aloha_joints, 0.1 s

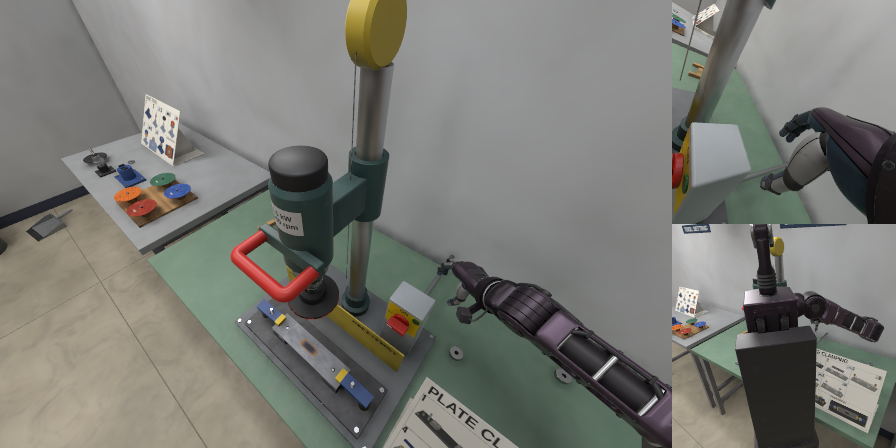R joints -8 61 -9 121 27 -45 46, 456 -288 266, 28 11 -95, 96 -2 28, 56, tips 13 5 105, 20 73 105, 6 73 105, -9 33 55, -18 32 50. Torso joints 925. Base. Camera 132 -9 789, 72 -6 -69, -8 -100 0
[-0.133, 1.065, -0.151, 2.114, 0.478, -0.781, 0.799, 0.69, 0.013, 0.005, 0.105, 0.020, 0.073, 0.105, 0.006, 0.073, 0.105, -0.009, 0.033, 0.055, -0.018, 0.032, 0.050, 0.925, 0.000, 0.000, 0.000]

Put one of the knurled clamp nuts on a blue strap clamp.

[-0.195, 1.128, -0.238, 1.977, 0.476, -0.582, 0.639, 0.70, 0.013, 0.005, 0.105, 0.020, 0.073, 0.105, 0.006, 0.073, 0.105, -0.009, 0.033, 0.054, -0.018, 0.032, 0.050, 0.925, 0.000, 0.000, 0.000]
